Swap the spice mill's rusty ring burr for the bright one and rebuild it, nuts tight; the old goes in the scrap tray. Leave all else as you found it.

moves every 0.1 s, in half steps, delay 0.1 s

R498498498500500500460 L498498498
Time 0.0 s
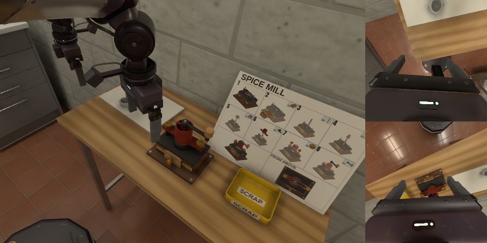C543 R479589345500600500443500582110e458499275 L410605419500600500557500418110e341513434

R502502481500478500460 L496494501
R507506458500444500460 L493486506
R513508434500424500460 L490482508
R515512417502420500460 L488484511
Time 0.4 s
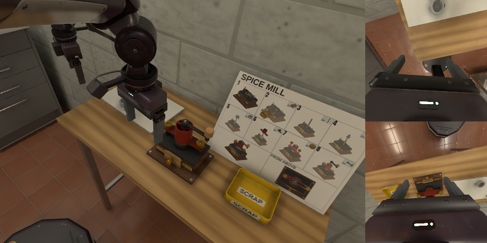C543 R481590337500600500418500557077e458499268 L409603421500600500557500418110e338513434

R517514404500420500465e499512427 L487488515
R520516400500418500500e500524422 L487492517
R520516402500418500500e496528425 L485496517
R519514406500418498500 L485496517
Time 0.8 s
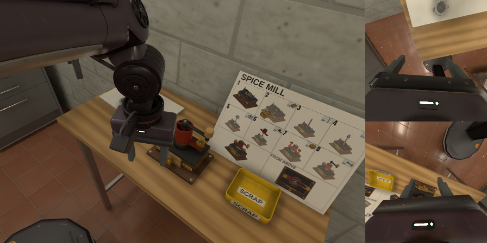C543 R486594316500600501400500498044e457503249 L406602425500600500557500418110e335513434

R516512419498418498500e490526443 L487496515
R510510432498420498500e493526457 L488498513
R507506456500440500500 L491500508
R503500483500474500500
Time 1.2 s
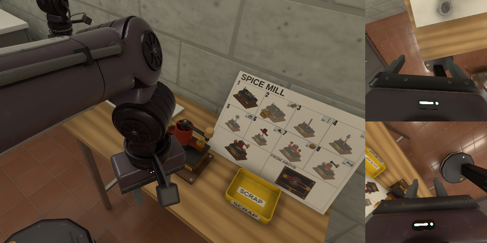C543 R489596301500600501416500445042e455508237 L404601427500600500557500418110e332513434

hold
R498498500
L498498500
hold
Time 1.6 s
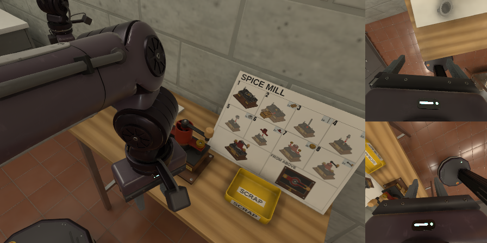C543 R489596301500600500418500443042e455508237 L404601428500600500557500418110e332513434

hold
R495496497 L495496497
hold
R496498499
hold
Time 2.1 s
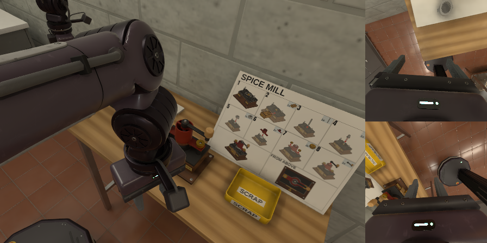C543 R489596301500600500418500443042e454508237 L404601427500600500557500418110e332513434

hold
B501500501
B507500509
B516501523
B526503537
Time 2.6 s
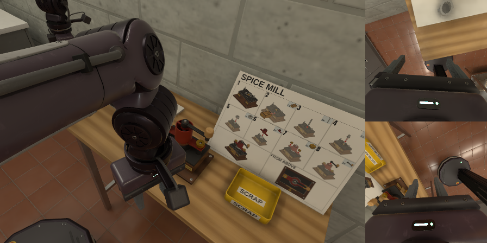C543 R490596304500600501419501442042e459508242 L402600429500600500558500419110e331513436

B535504548
B540504555
B542504558
B540505556
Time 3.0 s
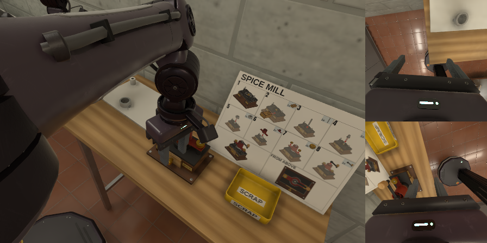C543 R502596338500600500429500430042e481508273 L396601448500600500570500429110e323513443

B536504550
B529503541
B520502528
B509501514
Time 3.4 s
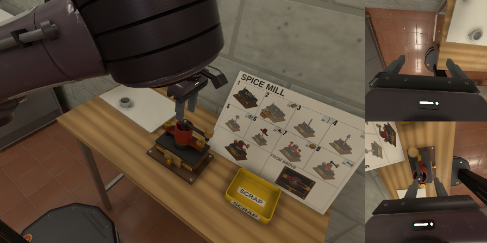C543 R506596367500600500438500421042e492508295 L387601462500600500579500439110e316513446

hold
hold
hold
hold
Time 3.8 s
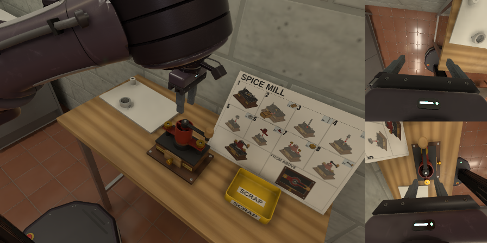C543 R506595371500600501440500420042e494508300 L384600463500600500580500440110e314513447

hold
hold
hold
hold
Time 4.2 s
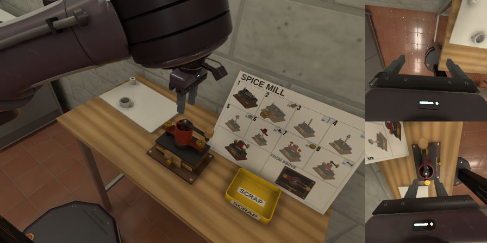C543 R506596372500600500440500420042e495508300 L385601464500600500580500440110e315513447

hold
R499518496503500503500
R502542498505500505500e512530499
R503558495506500507500e516546497
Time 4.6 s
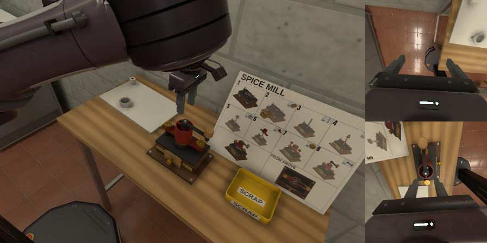C543 R506599371498600502440500420042e496512299 L384601464500600500580500440110e315513447

R501562496506500507500e516552497
R499552496e513544501
R497536497500500500460e509530506
R498518498500500500460
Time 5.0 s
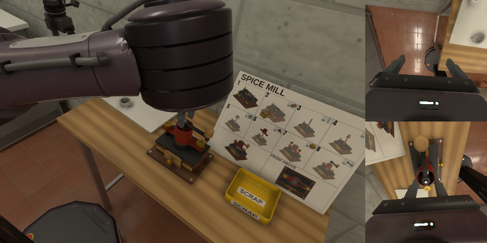C543 R507610371494600504440500420042e498520298 L385601464500600500580500440110e315513447

R498504500500500500460
hold
R498498498
R498498498502500500472
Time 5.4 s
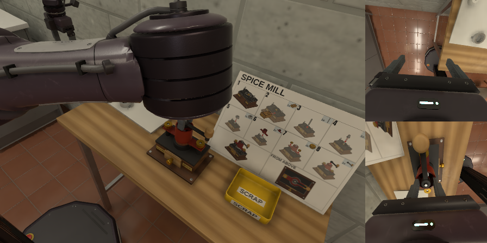C543 R507613371494600504441500420024e499521298 L385601464500600500580500440110e315513447

hold
hold
R497498497498500498500
R498498498494500493500
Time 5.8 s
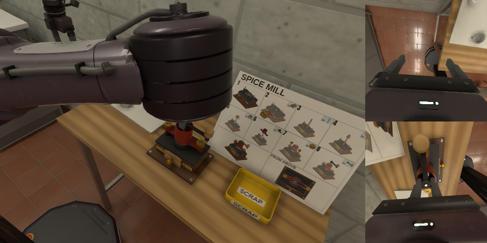C543 R507613371494600505441500420023e498522298 L385601464500600500580500440110e315513447

R498496498492500490500
R498496498494500491500
hold
R498498498
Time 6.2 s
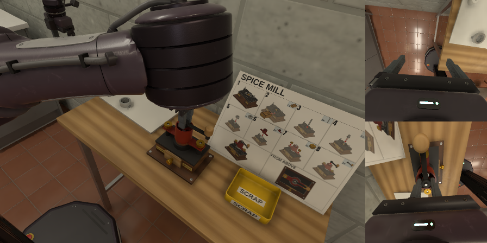C543 R507613371500600500440500420023e499520301 L385601464500600500580500440110e315513447

hold
R498494498
R498472498
R494448501
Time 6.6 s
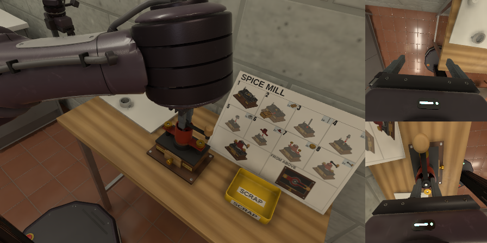C543 R507612371500600500441500420023e499520301 L385601464500600500580500440110e315513447

R473446510
R449458521
R422482535e499476545
R402502549e499476564
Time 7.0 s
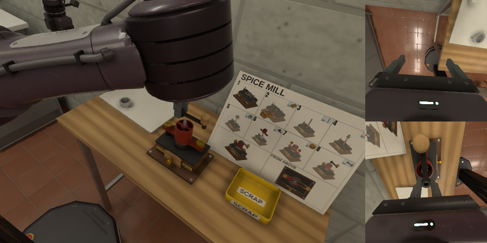C543 R501602374501600500440501420023e498517302 L385601464500600500580500440110e315513447

R393516553500500502500e498484578
R392528551e497492582
R399542546
R407558542
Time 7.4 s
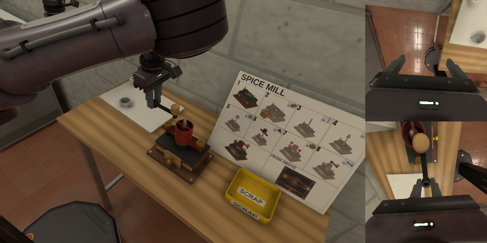C543 R476607386500600500440500420023e497513322 L384601464500600500580500440110e315513447

R422578537
R439594529e488542586
R459608519e489552572
R476612511e488560560
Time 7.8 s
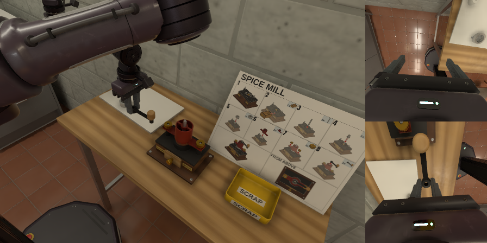C543 R461623394500600500440500420023e495519337 L384601464500600500580500440110e315513447

R488602502
R498586498e497562523
R503560497e500560508
R503536497500500500519e502540502
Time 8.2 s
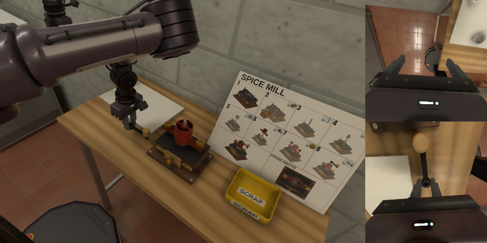C543 R457645396499600500440500420023e493532347 L384601464500600500580500440110e315513447

R503516495
R502504498
hold
hold
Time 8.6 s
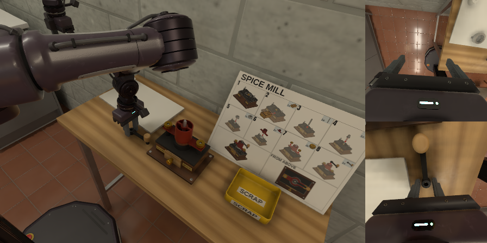C543 R457650395499600500440499420039e494538347 L384601464500600500580500440110e315513447

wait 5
R502500498
hold
hold
hold
R499474496502536500500
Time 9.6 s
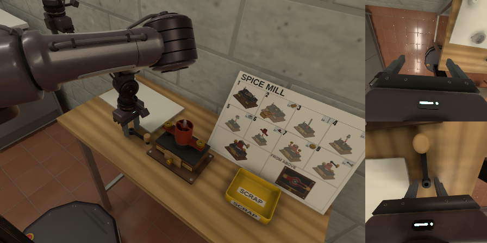C543 R458650395499600500440499420042e494538347 L384601464500600500580500440110e315513447

R505448495502574498493
R526430488500586498500e516478462 Le506500501
R545422480500584500500e519466447
R563422470500584502500
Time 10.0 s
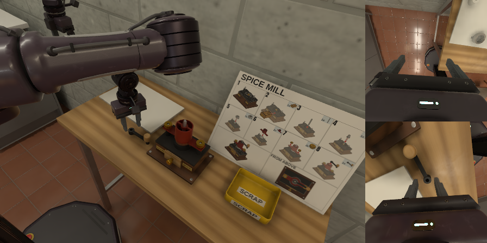C543 R461639394501600500408501461042e497533337 L384601464500600500580500440110e315513447

R576428465500586502500
R582438464498586500500
R584444464498584500500e505470438
R580456465500584500500e501470445
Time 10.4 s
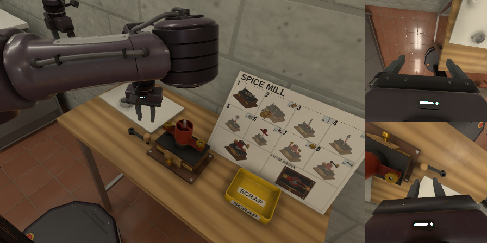C543 R476625388500600501402500518035e501530323 L384601464500600500580500440110e315513447

R571470469500586500500e500490453
R550498477498586500500
R530518487500578500500
R513516493500548500500
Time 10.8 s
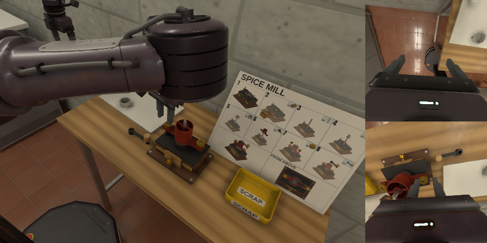C543 R492619382500600500433500575035e501527312 L384601464500600500580500440110e315513447

hold
R498500498
hold
hold
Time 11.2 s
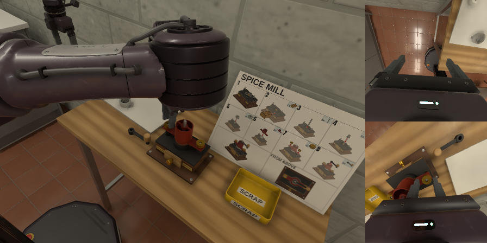C543 R494621381500600500451500587035e501529311 L385601464500600500580500440110e315513447

hold
R498498498
hold
R498498500
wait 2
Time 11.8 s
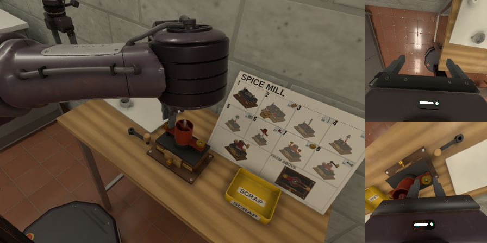C543 R493621381500600500450500587035e501529311 L384601464500600500580500440110e315513447

hold
R498508498
R498518498
R498520498
R500518498500500498483
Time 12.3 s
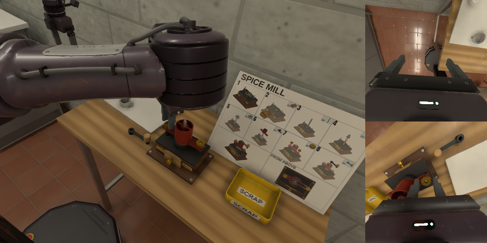C543 R493623381500600500450500587035e501530312 L384601464500600500580500440110e315513447

R499510496
hold
R498498498
hold
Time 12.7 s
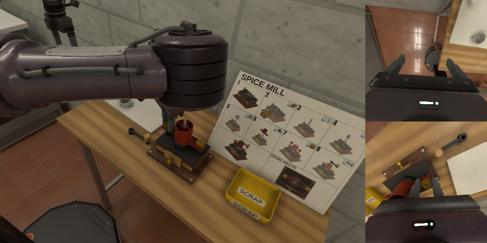C543 R493626381500600500450500587027e501531313 L385601464500600500580500440110e315513447

hold
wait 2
R498498498500452500500e499488506
R498498498500402500500
R498498498500386500500
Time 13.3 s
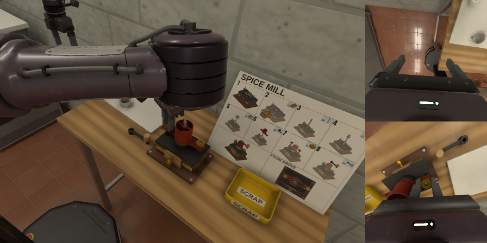C543 R493626381500600500438500578026e501530313 L385601464500600500580500440110e315513447

R498498498500384500500e499488506
R498498498500384500500
R498498498500384500500e498482509
R498498498500384500500
